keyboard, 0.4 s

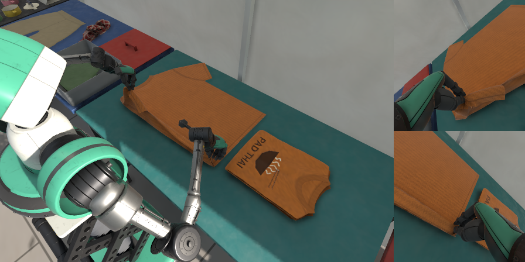R 19 840 559, -11 98 -14, 67 18 72, 0, tips 16 42 124, 22 55 127, 5 50 125, -12 47 122, -28 49 109. L -351 743 892, -6 100 -7, -67 -9 -74, 0, tips 15 -41 125, 22 -51 126, 8 -51 125, -12 -47 122, -28 -49 109. Base. Camera 902, -4 77 63, 100 5 0

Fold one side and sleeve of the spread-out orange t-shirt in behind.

R> a2 s3 L> a3 s3 B 5 1 0.0
